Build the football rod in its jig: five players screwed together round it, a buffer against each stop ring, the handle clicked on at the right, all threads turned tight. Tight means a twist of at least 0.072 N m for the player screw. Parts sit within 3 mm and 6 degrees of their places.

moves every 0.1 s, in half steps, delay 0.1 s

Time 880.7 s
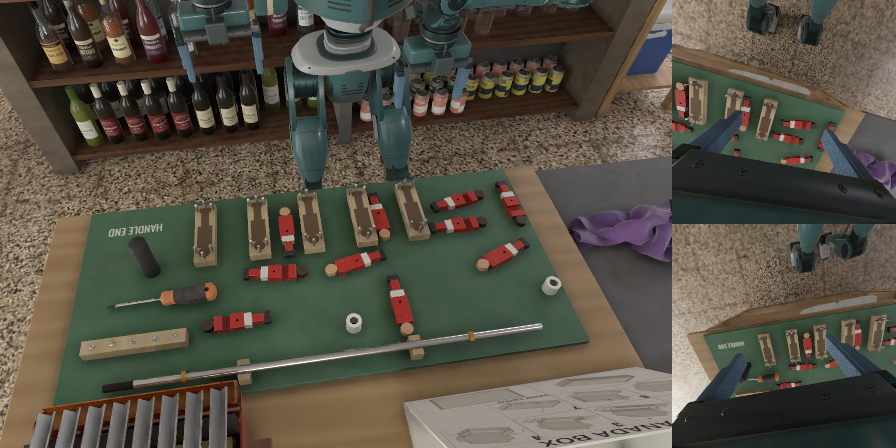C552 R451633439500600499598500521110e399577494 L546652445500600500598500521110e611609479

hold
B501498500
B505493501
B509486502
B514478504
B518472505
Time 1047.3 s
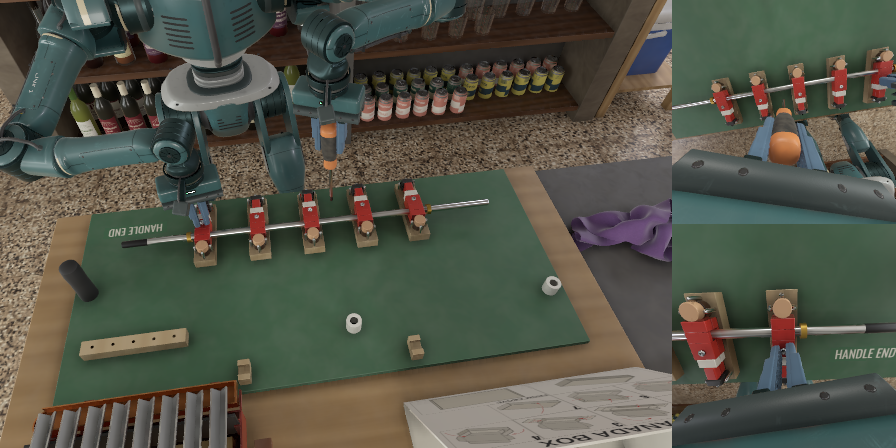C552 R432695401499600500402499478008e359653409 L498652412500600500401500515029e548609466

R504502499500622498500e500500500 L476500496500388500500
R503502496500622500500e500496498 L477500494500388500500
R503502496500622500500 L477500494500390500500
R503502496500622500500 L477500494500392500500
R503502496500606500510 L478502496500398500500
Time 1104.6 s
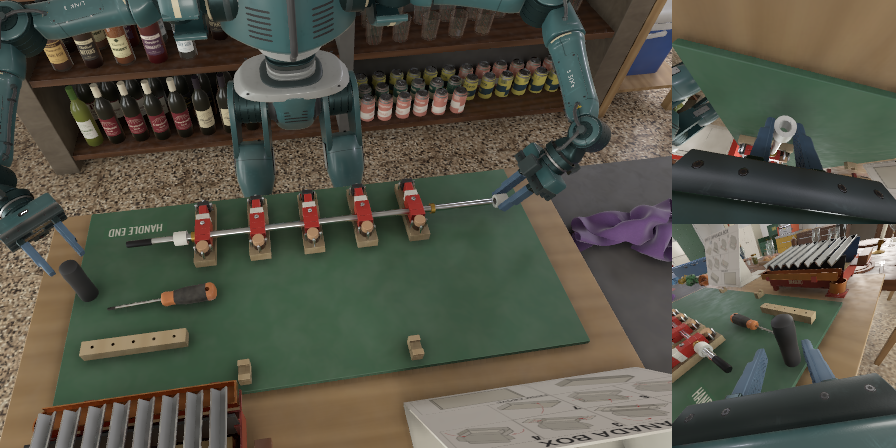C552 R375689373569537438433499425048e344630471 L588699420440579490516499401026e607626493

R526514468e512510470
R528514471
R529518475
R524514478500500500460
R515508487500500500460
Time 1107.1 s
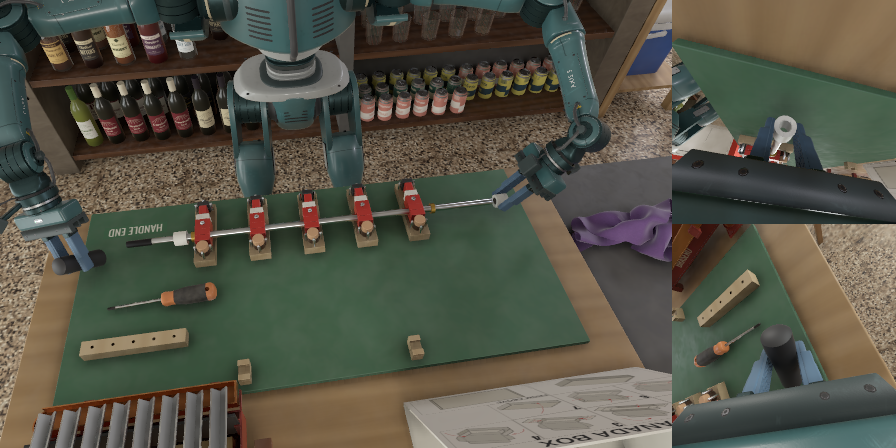C552 R379695374525587458407534515031e345625466 L588699420440579490515499401026e607626493

R489520539563590479500e513494466
R490520541564590475500e512498468
R495518540564586473500
R495516536560580473500
R499512528549564479500
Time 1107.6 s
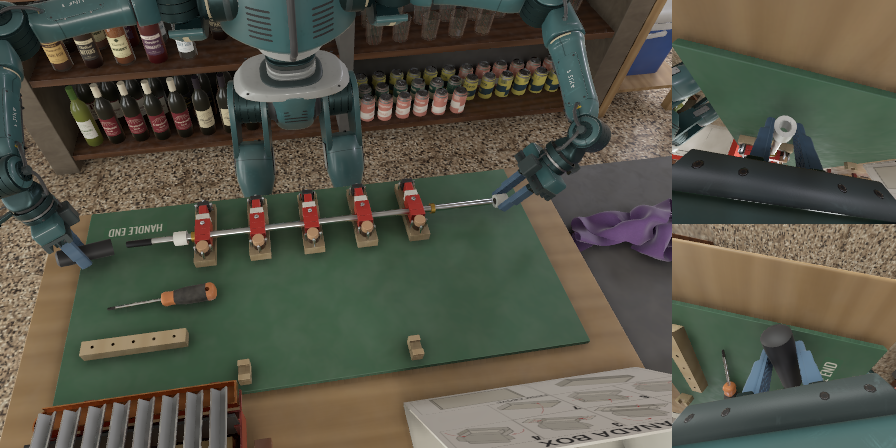C552 R376700384526596494458517589031e349624458 L588699420440579490516499401026e607626493

R498508520534544484500
R500504510518522491500
R499502504507508497500
hold
hold
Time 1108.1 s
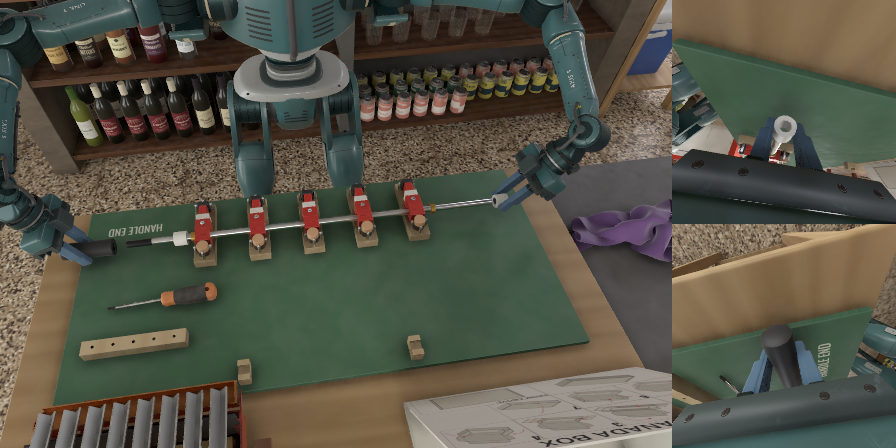C552 R376702387536593505485500599031e350625454 L588699420440579490516499401026e607626493

hold
R510498500 L494502501
R522498502 L487504502502500500500
R530498504 L482504501
R528498505 L472502497
R528498505 L449500492
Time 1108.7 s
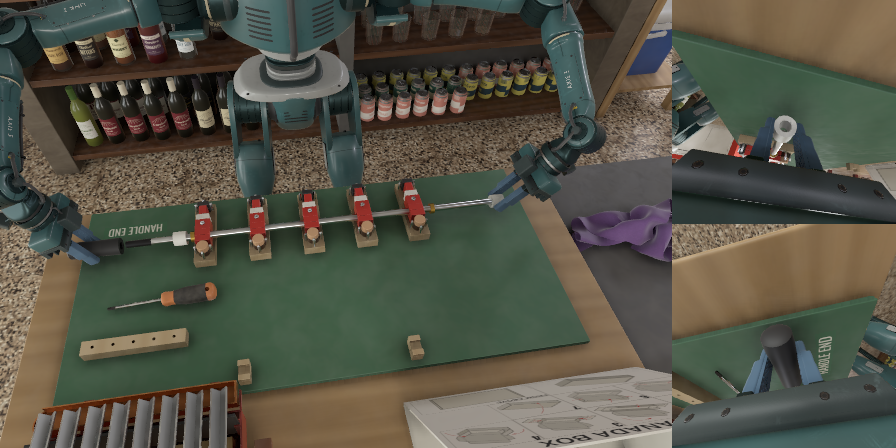C552 R381702388535593505485500599031e350625454 L585700421440579490516500401026e607626493

R529500506 L427500488
R540500505 L413502486
R550500507 L405504486e496492479
R546500507 L411504485
R532500504 L427502488
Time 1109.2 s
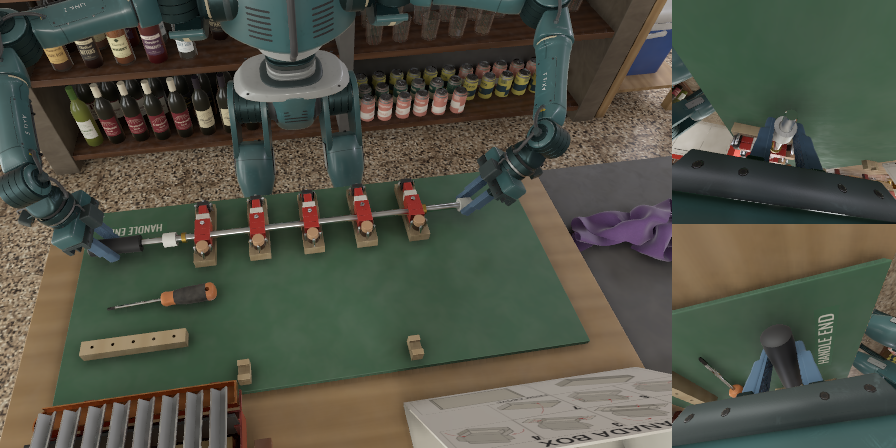C552 R391702389535593505485500599031e351625454 L566699417440579491515500401026e607625491

R518498503 L449502492
R508498501 L468502496
R508500501 L480502498
R514500501 L484502497
R518500501 L484502497
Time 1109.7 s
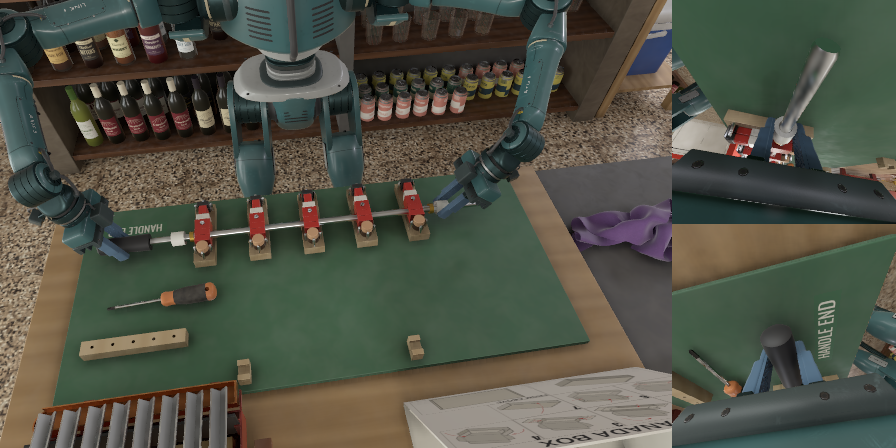C552 R394702390536593505485500599031e351625453 L555700416440579491516500401026e605625487

R520498502 L484502497
R526498503 L480502496
R530500504 L474502495
R530498504
R532498504501498494500
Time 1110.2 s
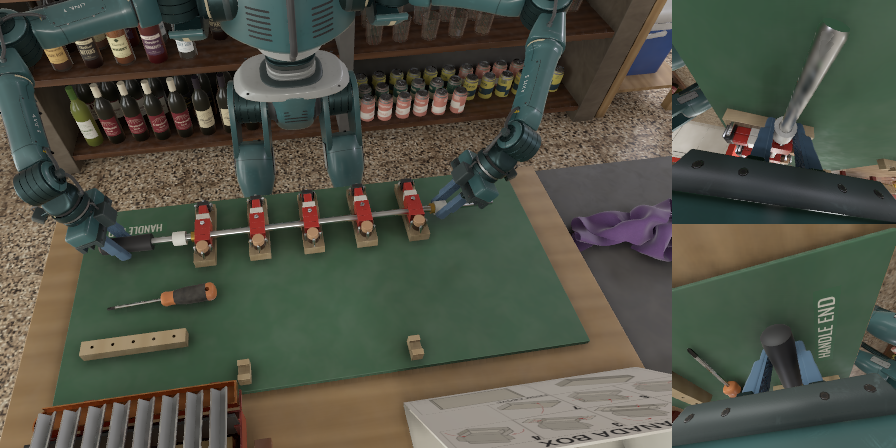C552 R395702390534594504486500599031e351625453 L554700415442581491516500401026e605624486

hold
R530498504
R524498502 L482502497
R516498501 L490502498
R508498500 L500502500
R502498498 L506502501
R494498499 L508502501
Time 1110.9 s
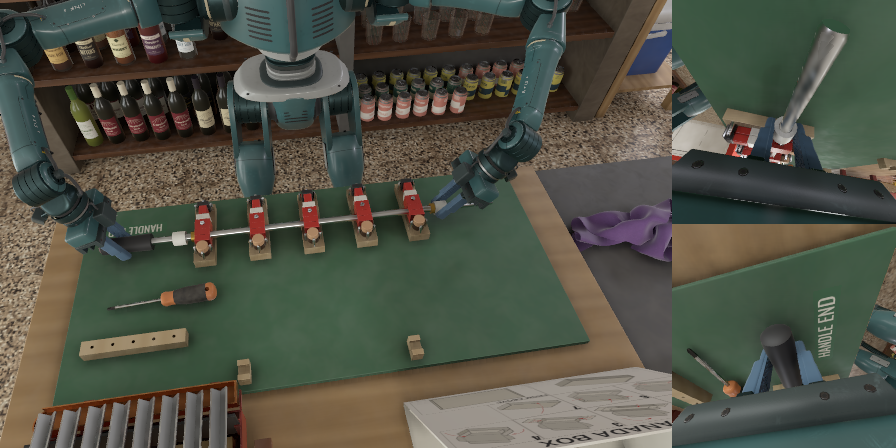C552 R395702390535594505486500599031e351625453 L554700415441580491516500401026e605625486

R490500498
hold
hold
R493498497
hold
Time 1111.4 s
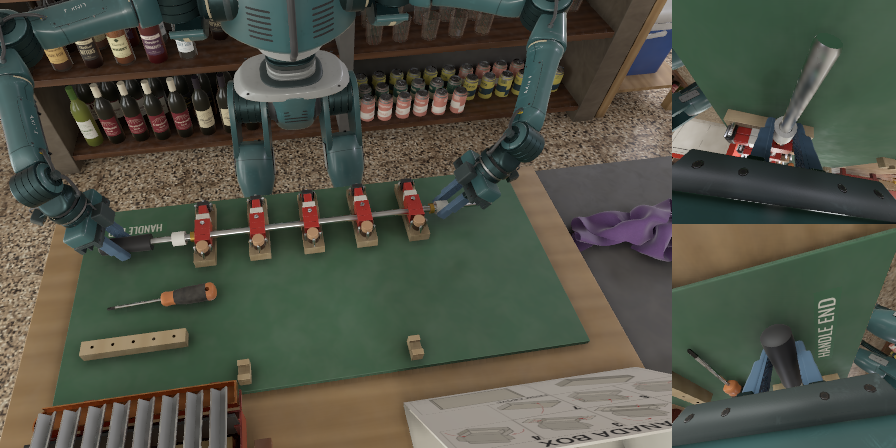C552 R395702390536593505486500599031e351625453 L555700416440579491515500401026e605625486

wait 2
R502498498 L496502499
R508498500 L488502498
R518498501e503492493 L480502496
R524498502 L480502496
R530498504 L472502495
